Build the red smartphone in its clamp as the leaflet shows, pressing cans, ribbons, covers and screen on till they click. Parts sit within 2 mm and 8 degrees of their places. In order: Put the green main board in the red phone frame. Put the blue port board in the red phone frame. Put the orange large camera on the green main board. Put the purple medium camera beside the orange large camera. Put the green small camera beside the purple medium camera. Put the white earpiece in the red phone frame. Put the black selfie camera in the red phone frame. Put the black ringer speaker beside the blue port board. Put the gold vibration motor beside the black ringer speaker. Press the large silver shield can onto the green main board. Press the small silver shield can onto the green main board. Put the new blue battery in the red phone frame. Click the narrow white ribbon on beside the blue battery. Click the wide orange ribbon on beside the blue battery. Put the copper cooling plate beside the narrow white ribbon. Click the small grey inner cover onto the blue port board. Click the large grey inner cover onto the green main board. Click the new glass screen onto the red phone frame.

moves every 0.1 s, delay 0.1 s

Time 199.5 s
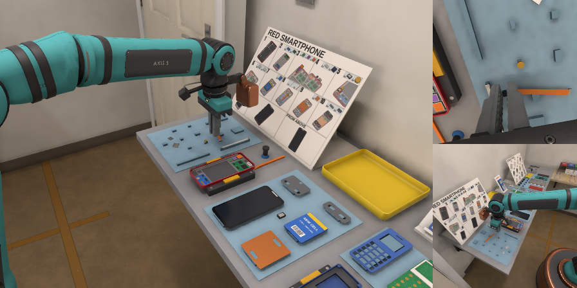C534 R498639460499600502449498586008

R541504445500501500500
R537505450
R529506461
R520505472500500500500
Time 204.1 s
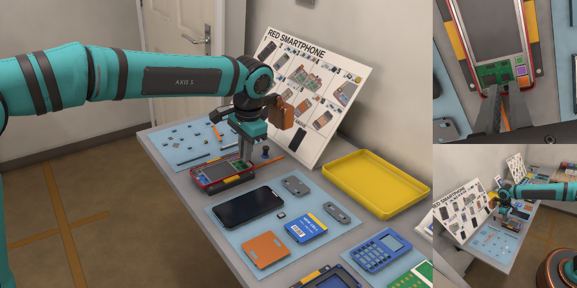C534 R515641437499600502450498586012

R515493457
R519496448
R522498441499500499500
R523499438
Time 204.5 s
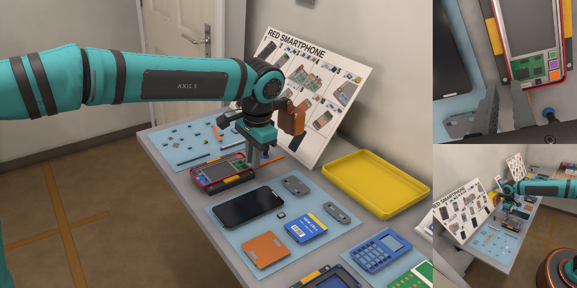C534 R520639426499600502450497587017

R523501437498500499500
R522503438
R521507441498501499500
R519510447
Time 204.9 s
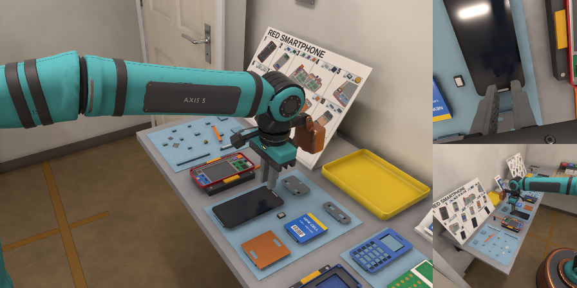C534 R528640405499600501451499587017

R514510458
R510509470
R505505482
hold
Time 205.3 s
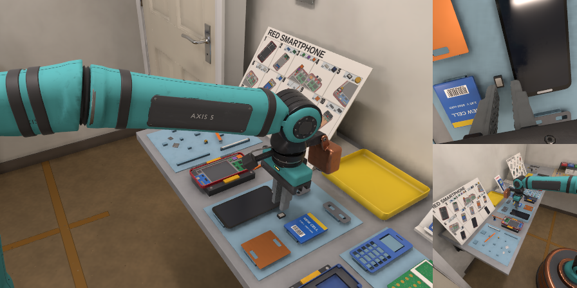C534 R532644394500600500451499587017

hold
hold
hold
R499504500
R499510501
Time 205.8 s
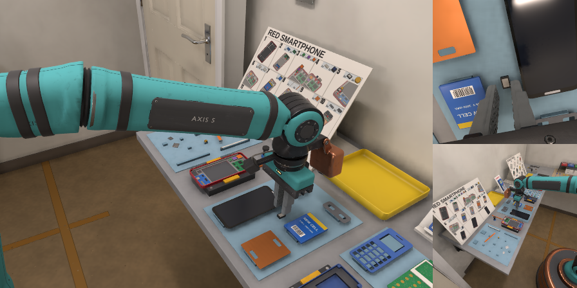C534 R533644393500600500451500587017

R499514501500501500500
R498514500
R498511500
R498507500
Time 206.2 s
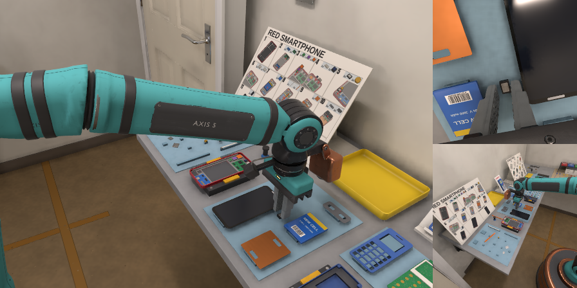C534 R533648393500600500452500588017

R499503500
hold
hold
R499499500
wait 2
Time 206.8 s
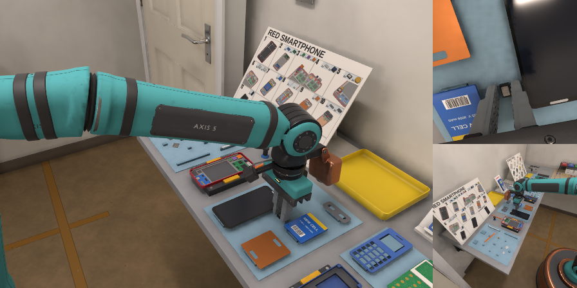C534 R533650393500600500452500588017

R499499500500500500493
hold
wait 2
R499496500
R499491500
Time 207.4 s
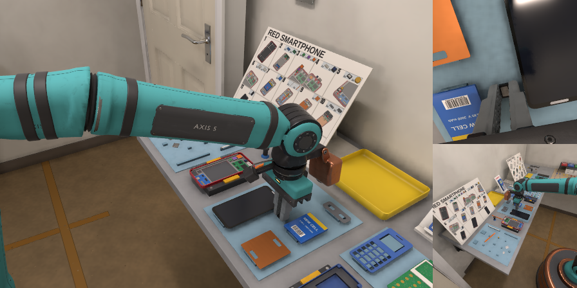C534 R533650393500600500452500588012

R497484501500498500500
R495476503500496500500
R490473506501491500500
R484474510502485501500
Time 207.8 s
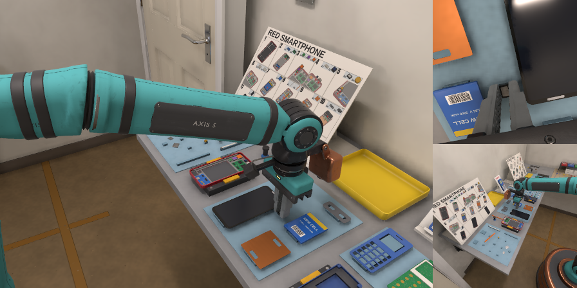C534 R533646393500600500451500587012

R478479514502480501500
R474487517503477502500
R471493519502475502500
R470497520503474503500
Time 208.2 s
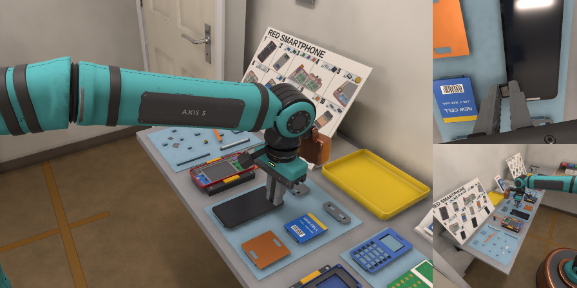C534 R526640397498600502434497575012

R469498520502474503500
R469499520503474503500
R469499520502474503500
R469499520502474503500
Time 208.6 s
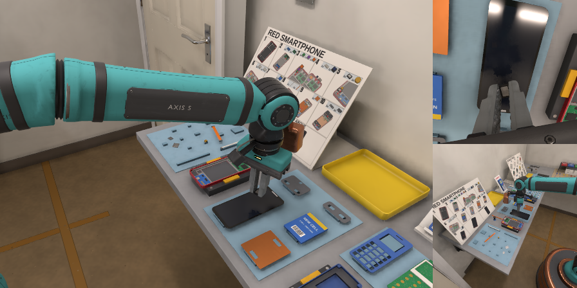C534 R517639403495600503416494554012

R469498520502474503500
R469498520502474503500
R470498520501474504500
R469499520501474504500
